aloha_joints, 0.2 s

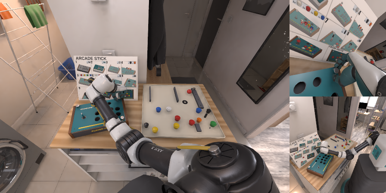R joints 42 -7 70 -39 -92 58, 601 -265 78, 0 0 -100, 47 -88 0, 23, tips 15 29 124, 23 66 125, 6 68 125, -10 40 58, -21 41 52. Torso joints 364. Base. Head -38 42. Camera 71 -54 611, 57 -46 -69, -61 -79 2
[0.733, -0.121, 1.220, -0.675, -1.610, 1.010, 0.24, 0.015, 0.029, 0.124, 0.023, 0.066, 0.125, 0.006, 0.068, 0.125, -0.010, 0.040, 0.058, -0.021, 0.041, 0.052, 0.364, 0.000, 0.000, 0.000, -0.662, 0.733]

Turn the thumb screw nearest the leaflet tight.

[0.734, -0.121, 1.219, -0.674, -1.610, 1.009, 0.26, 0.015, 0.028, 0.124, 0.023, 0.067, 0.125, 0.006, 0.068, 0.125, -0.010, 0.040, 0.060, -0.021, 0.040, 0.056, 0.364, 0.000, 0.000, 0.000, -0.661, 0.733]
